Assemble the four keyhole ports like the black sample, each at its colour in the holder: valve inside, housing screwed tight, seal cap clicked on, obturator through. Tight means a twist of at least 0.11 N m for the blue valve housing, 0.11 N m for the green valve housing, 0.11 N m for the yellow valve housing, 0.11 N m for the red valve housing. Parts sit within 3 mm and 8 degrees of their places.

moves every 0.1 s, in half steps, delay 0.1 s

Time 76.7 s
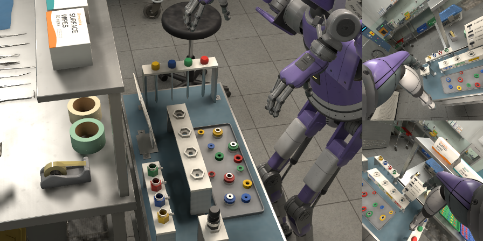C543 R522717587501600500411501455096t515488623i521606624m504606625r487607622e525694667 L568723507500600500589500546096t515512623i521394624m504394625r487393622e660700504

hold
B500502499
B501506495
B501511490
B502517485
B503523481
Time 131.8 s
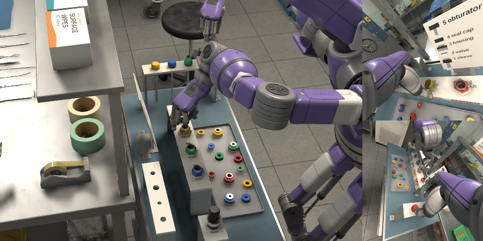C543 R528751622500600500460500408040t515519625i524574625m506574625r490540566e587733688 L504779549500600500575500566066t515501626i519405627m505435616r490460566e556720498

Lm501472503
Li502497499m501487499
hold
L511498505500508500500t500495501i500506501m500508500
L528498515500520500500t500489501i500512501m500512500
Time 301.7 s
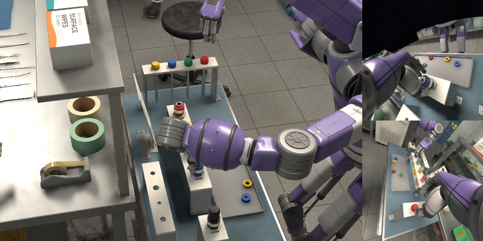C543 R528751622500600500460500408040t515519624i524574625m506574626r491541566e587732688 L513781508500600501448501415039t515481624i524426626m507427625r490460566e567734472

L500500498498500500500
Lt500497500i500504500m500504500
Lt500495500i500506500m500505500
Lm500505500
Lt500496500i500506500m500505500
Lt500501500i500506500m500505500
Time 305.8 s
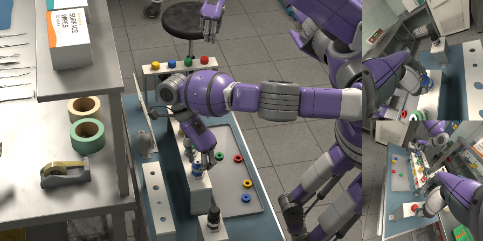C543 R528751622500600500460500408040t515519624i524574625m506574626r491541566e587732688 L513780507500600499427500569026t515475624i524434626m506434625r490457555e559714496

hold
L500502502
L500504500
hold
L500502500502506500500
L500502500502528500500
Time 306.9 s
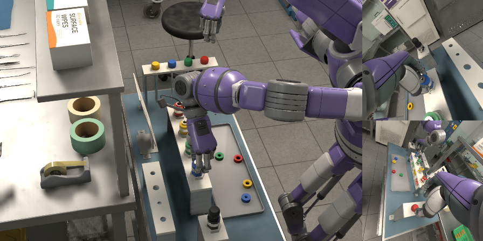C543 R528751622500600500460500408040t515519624i524574625m506574626r491541566e587732688 L513781507500600500485500599026t515475624i524434626m506434625r490457555e565706488

L500502502500610500500e548480434
L500504502502612498500e552506417
L500504502502612498500
L500504500502612500500
L502502502502610502500
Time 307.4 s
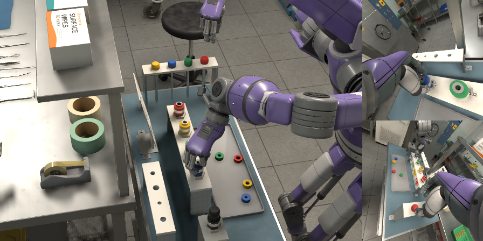C543 R528751622500600500460500408040t515519624i524574625m506574626r491541566e587732688 L513781507501600500576500565025t515475624i524434626m506434625r490457555e579707467

L502502502500608500500
L500502500500600500500t499489498i499507498m500505499
L500504500502594500500
L502504500502586498500
L500502498502582500500e517538478
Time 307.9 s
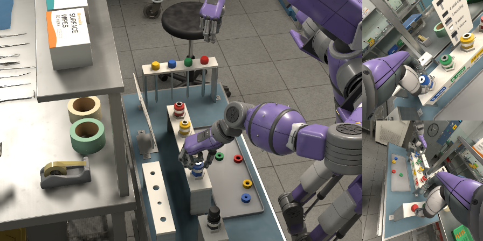C543 R528751622500600500460500408040t515519624i524574625m506574626r491541566e587732688 L513781508500600499597500478025t513474624i524434625m506434625r490457555e592715454

Re498500500 L500502498502578500500e502556484
L498502498502580500500e491570489
L500502500502586498500e474576501
L500502500502590498500
L500504500500600498500t502489497
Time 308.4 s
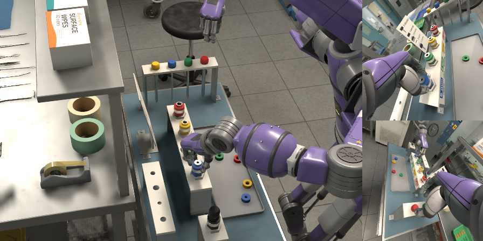C543 R528751622500600500460500408040t515519624i524574625m506574626r491541566e587732688 L513781507500600500556500417026t513475624i524435625m506434625r490457555e588731453

L500502500500610500500
L500502500500610500500
L500502500500606500500
L500502502500588500500e436494568
L500502502498566498500
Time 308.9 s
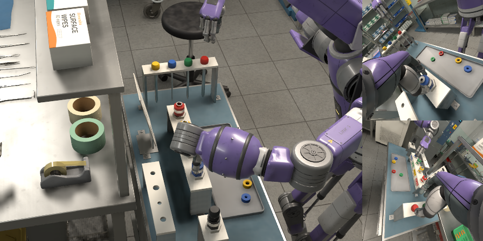C543 R528751622500600500460500408040t515519624i524574625m506574626r491541566e587732688 L513781507500600501465501406026t514475624i524435625m506435625r490457555e570735469

L498500500498536498500
hold
hold
Lt500489498i499505499m500503499
L500500500498500500500t500495499i499502499m500502499
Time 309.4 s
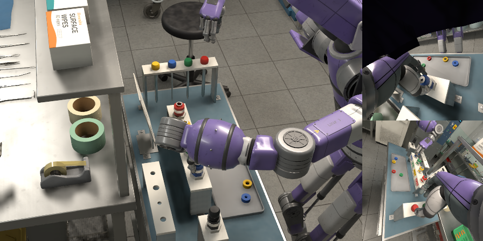C543 R528751622500600500460500408040t515519624i524574625m506574626r491541566e587732688 L513781508501600501445501416026t515476624i524435625m506435625r490457555e566734473

Lt500501500i500500499m500499500
Lt500501500i500499500
Lt500502500i500498500m500498500
Lt500502500i500498500m500498500
Lt500504500i500496500m500496500
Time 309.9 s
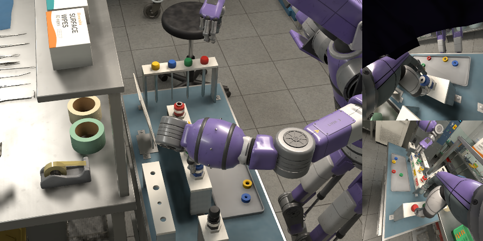C543 R528751622500600500460500408040t515519624i524574625m506574626r491541566e587732688 L513781508501600500445500416030t515478624i524433625m506433625r490457555e566734473

Lt500504500i500493500m500493500r500502505
Lt500502500r500503506
Lr500503507
Lr500501506
L500500500500482500500
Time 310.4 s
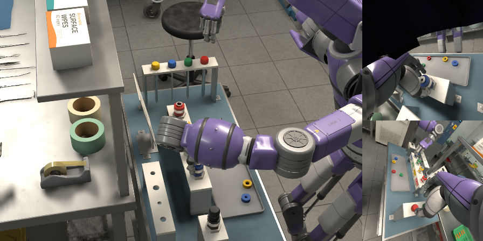C543 R528751622500600500460500408040t515519624i524574625m506574626r491541566e587732688 L513781507501600500445500416040t515481624i524426625m506426625r490461563e566734473

L500500500500454500500r500499503
L500500498500426502500e551496439
L500500498500406502500
L502498500500396500500e580486430
L502500500500392500500
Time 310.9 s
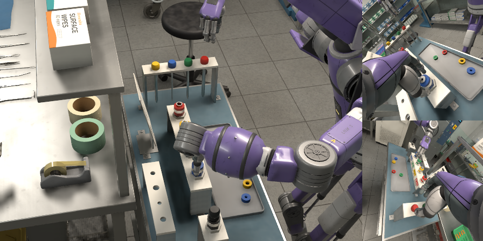C543 R528751622500600500460500408040t515519624i524574625m506574626r491541566e587732688 L513781507500600499511499401040t515481624i524426625m506426625r490460566e580733458

L500498500502398502500
L500500500502406502500e556472467
L500500502502412502500
L502500502500414500500
L502498502500414500500
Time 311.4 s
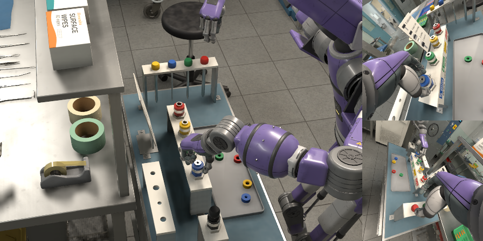C543 R528751622500600500460500408040t515519624i524574625m506574626r491541566e587732688 L513781507500600499582499443040t515481624i524426625m506426625r490460566e593726451

L500500500500414500500
L498500500500410502500e481498510
L498500500500408502500
L498500500500400500500
L498500500500392500500e430484553
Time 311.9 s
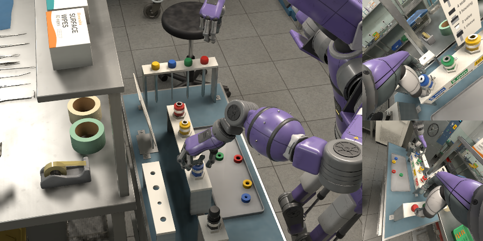C543 R528751622500600500460500408040t515519624i524574625m506574626r491541566e587732688 L513781507500600500598500522040t515481624i524426625m506426625r490460566e586723455

L498500500500388500500e424476568
L498500500498388500500e425476576
L498498500498390500500
L502504500500390498500e438482582
L502502502500392498500e451456589
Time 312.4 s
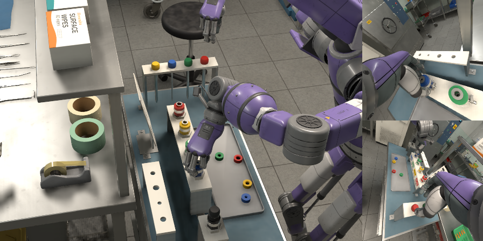C543 R528751622500600500460500408040t515519624i524574625m506574626r491541566e587732688 L513781507500600500533500594040t515481624i524426625m506426625r490460566e568719474

L500498502498396498500e460454588
L500498502498412498500e470474570
L500498500500434500500e482486547
L500500500500466500500
hold
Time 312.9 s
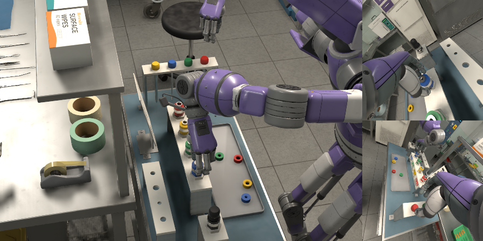C543 R528751622500600500460500408040t515519624i524574625m506574626r491541566e587732688 L513781508500600499466500594040t515481624i524426625m506426625r490460566e561712490

L500502500
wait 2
Lt500499500m500501500
Lt500495500i500504500m500505500
hold
Li500504500m500505500
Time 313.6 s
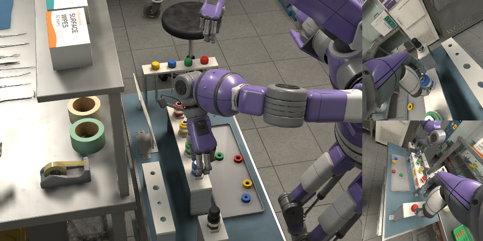C543 R528751622500600500460500408040t515519624i524574625m506574626r491541566e587732688 L513781508500600499466501594034t515478624i524428625m506430625r490460566e561712490

Lt500497500i500504500m500505500
Lt500497500i500504500m500505500
Lt500497500i500504500m501500500
Lt500501500i500504500
Lt500498500i499501500m500503499
Lt501493498i499502499m500506498r500500498
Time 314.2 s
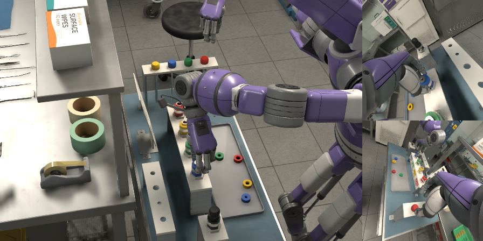C543 R528751622500600500460500408040t515519624i524574625m506574626r491541566e587732688 L513781507500600499466501594029t515476624i524433626m507432626r490460566e561712490

Lt501492498i499502499r500500497
L500500500500518500500t501492498i500503499
L500500500500544500500r500500497e516482482
L500500500502572500500t500493499i500504499m499505499r500500497
L500500500500594500500t500492499m499506499
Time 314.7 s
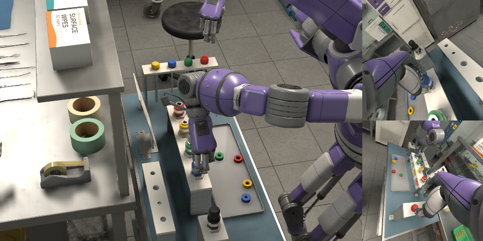C543 R528751622500600500460500408040t515519624i524574625m506574626r491541566e587732688 L513781507500600499487501599026t516474624i524433625m507433625r490460562e564709486

L500498500500604500500t500491498i499505499r500500497e547476440
L500500500500610500500t500489498m500506498
L500500500502606500500r500499497e561494426
L500500500502608500500
L500500500502606500500r500499498
